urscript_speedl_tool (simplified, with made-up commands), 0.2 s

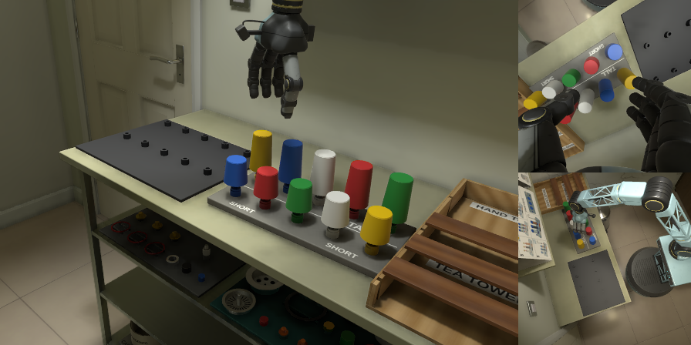R 53 267 913, -3 100 6, -35 -7 93, 89, tips 0 -57 176, 30 55 178, 0 55 178, -30 55 178. Camera 540, 3 44 90, 100 -6 0

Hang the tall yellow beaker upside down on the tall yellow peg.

speedl(in_tool([0.023, -0.083, -0.038, 0.00, 0.02, 0.00]), a=5)
rq_move(104)
set_thumb([0.000, 0.000, 0.000])
set_index([0.000, 0.000, 0.000])
set_middle([0.000, 0.000, 0.000])
set_ring([0.000, 0.000, 0.000])
